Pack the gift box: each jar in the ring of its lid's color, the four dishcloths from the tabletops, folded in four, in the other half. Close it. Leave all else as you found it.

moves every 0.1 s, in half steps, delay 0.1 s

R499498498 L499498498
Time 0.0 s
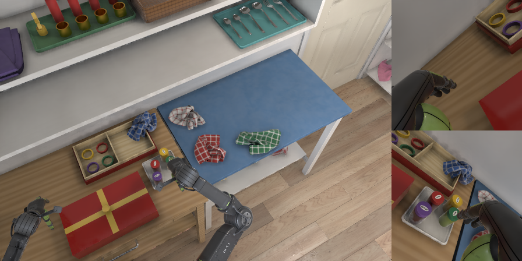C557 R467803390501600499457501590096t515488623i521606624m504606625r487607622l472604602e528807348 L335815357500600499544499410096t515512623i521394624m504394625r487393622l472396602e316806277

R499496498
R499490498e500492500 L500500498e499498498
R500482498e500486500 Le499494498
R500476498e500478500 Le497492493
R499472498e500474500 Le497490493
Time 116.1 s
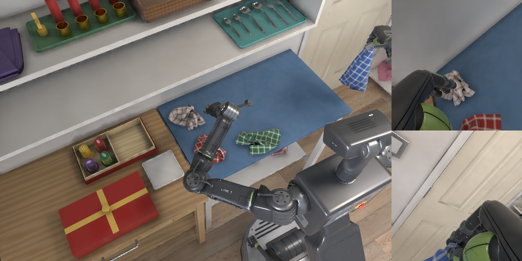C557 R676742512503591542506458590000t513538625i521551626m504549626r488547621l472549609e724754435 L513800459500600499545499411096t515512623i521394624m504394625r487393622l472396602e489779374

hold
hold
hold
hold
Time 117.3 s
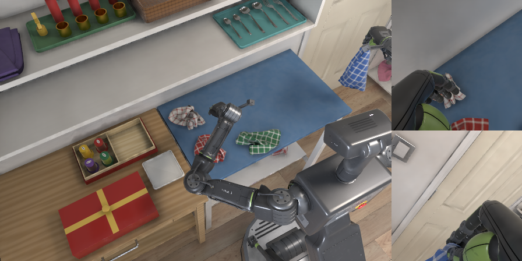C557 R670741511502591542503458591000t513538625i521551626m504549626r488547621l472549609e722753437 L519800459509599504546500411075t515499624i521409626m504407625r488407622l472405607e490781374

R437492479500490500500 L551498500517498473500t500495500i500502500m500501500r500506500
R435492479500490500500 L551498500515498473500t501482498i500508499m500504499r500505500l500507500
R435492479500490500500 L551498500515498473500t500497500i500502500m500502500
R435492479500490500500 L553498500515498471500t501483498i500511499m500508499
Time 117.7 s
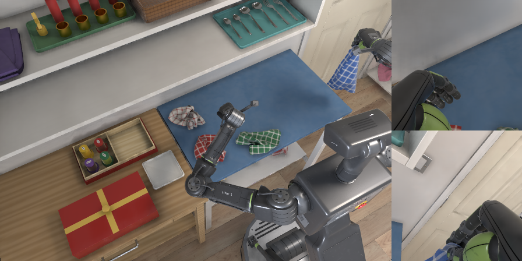C557 R656740507498591542497458591000t513538625i521551626m504549626r488547621l472549609e718749442 L531800461528595515547501412055t515486624i521418625m504415625r488418622l473415609e491787373

R435492479500492500500 L553498502515498471500t499506500i500499500m500503500
R434492476500490500500e471472520 L555498502517498473500t499505500m500501500
R435492479500490500500 L553500500517498473500
R437492479500490500500 L553500500515498473500e512532493
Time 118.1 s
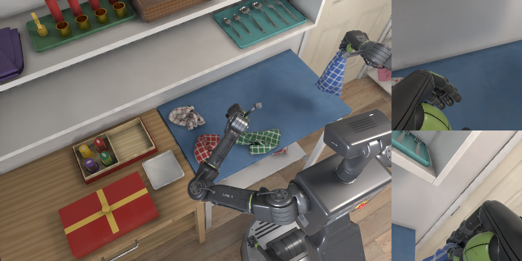C557 R642739503496591542490458590000t513538625i521551626m504549626r488547621l472549609e712744447 L543800462546585526548501413045t515482624i521422625m504421625r488420622l473418609e493794371

R435492479500490500500 L553500500515498471500
R435492479500490500500 L553500502515500473500
R439494480500490500500 L551498502515500473500
R443494481500492502500 L547498501514498475500
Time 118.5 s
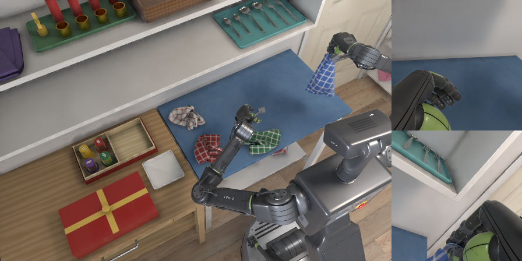C557 R628738499493591541484458589000t513538625i521551626m504550626r488547621l472549609e704739451 L556799463562570536549501413049t515485624i521421625m504421625r488420622l473418609e497802370

R449494482500492502500 L545500500513498478500
R455494483500492500500 L541500501513498480500
R460494485502494500500 L535500500510498482500
R464494488502494500500 L531500499508498483500
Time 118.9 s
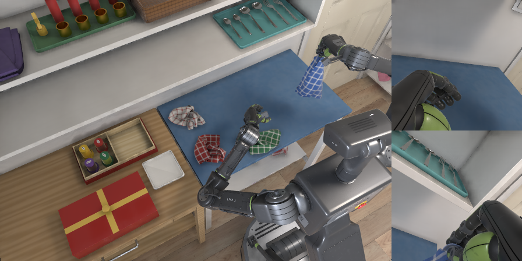C557 R618737496490591541479458588000t513538625i521551626m504550626r488547621l472549609e697735455 L565799464571557542550501414049t515485624i521421625m504421625r488420622l473418609e503811369

R468494488 L527498500508498485500
R474496490500496500500 L523498499507500489500
R479496491 L516500500506500491500
R485496492500498500500 L513500499
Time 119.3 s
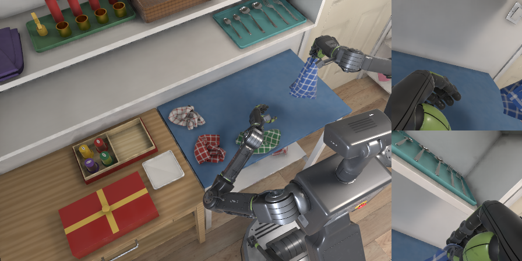C557 R610736494489591541476458587000t513538625i521551626m504550626r488547621l472549609e692733456 L572799465576545546551500414049t515485624i521421625m504421625r488420622l473418609e508816369

R493496494 L507498497501500496500
hold
hold
hold
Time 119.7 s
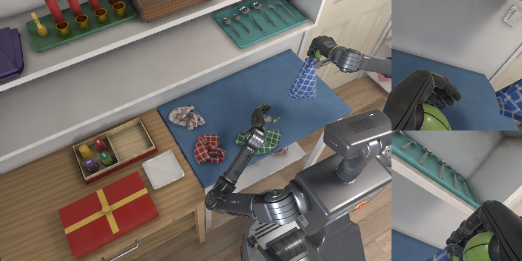C557 R608736493488591541475458587000t513538625i521551626m504550626r488547621l472549609e691732457 L574799465578542547551500414049t515485624i521421625m504421625r488420622l473418609e510818368

hold
R499498498
R497498495
L499496496
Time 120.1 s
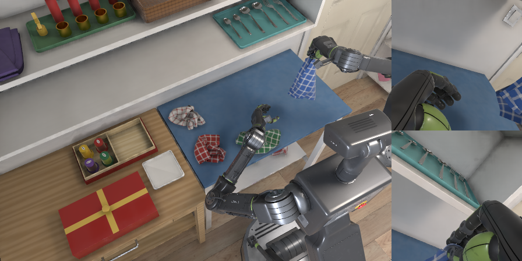C557 R608736493488591541475458587000t513538625i521551626m504550626r488547621l472549609e691732457 L574799465578542547551500414049t515485624i521421625m504421625r488420622l473418609e510818368

hold
hold
hold
R499498498
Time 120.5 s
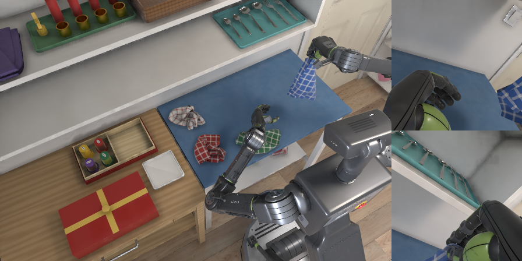C557 R608736493488591541475458587000t513538625i521551626m504550626r488547621l472549609e690732457 L574799465578542547551500414049t515485624i521421625m504421625r488420622l473418609e509818368

hold
hold
hold
hold
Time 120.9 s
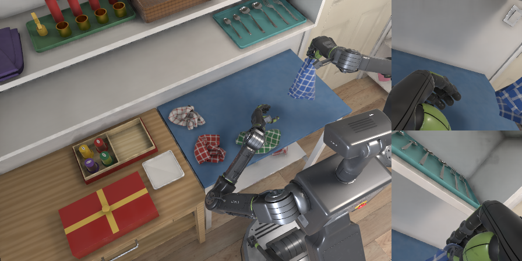C557 R608736493488591541475458587000t513538625i521551626m504550626r488547621l472549609e690732457 L574799465578542547551500414049t515485624i521421625m504421625r488420622l473418609e509818368

hold
hold
hold
hold
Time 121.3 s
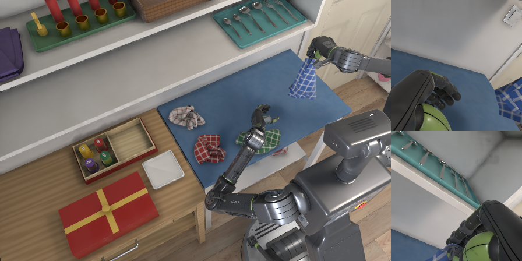C557 R608736493488591541475458587000t513538625i521551626m504550626r488547621l472549609e690732457 L574799465578542547551500414049t515485624i521421625m504421625r488420622l473418609e509818368

hold
hold
hold
hold
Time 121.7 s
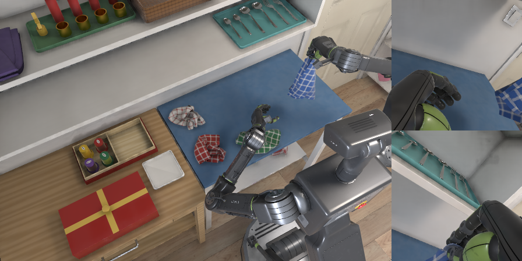C557 R608736493488591541475458587000t513538625i521551626m504550626r488547621l472549609e690732457 L574799465578542547551500414049t515485624i521421625m504421625r488420622l473418609e509818368

hold
hold
hold
hold
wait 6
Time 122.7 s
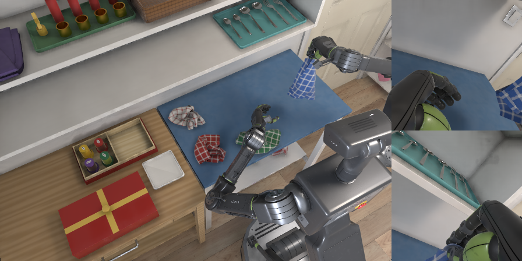C557 R608736493488591541475458587000t513538625i521551626m504550626r488547621l472549609e690732457 L574799465578542547551500414049t515485624i521421625m504421625r488420622l473418609e509818368

hold
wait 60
R501496496499494498500
R501496496495488497500e512500494
R501498496493484496500
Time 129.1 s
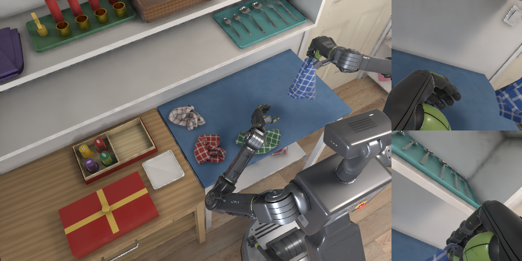C557 R608736493488591540473458587000t513538625i521551626m504550626r488547621l472549609e691732457 L574799465578542547551500414049t515485624i521421625m504421625r488420622l473418609e509818368

R501496496493482494500
R502496499491482494500
R503498497491484494500
R501498496493482494500
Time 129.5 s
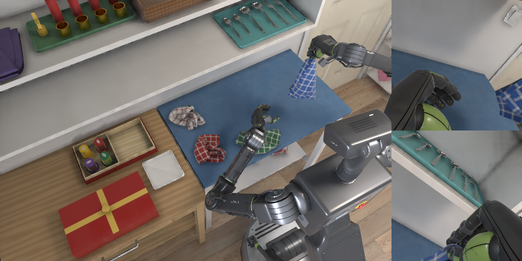C557 R608736492487594533461465585000t513538625i521551626m504550626r488547621l472549609e693733456 L574799465578542547551500414049t515485624i521421625m504421625r488420622l473418609e509818368

R499496496493482494500
R501496496493482496500
R501498496491482496500
R500498498491484494500
